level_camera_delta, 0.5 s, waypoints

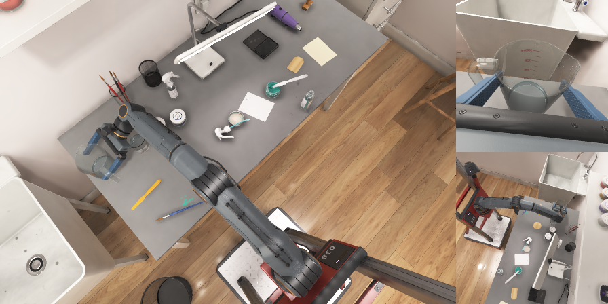R -537 1070 308, -64 51 -57, -67 0 74, 128. Camera 1906, -1 95 32, 100 1 0

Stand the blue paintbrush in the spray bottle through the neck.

R543465538500500499500
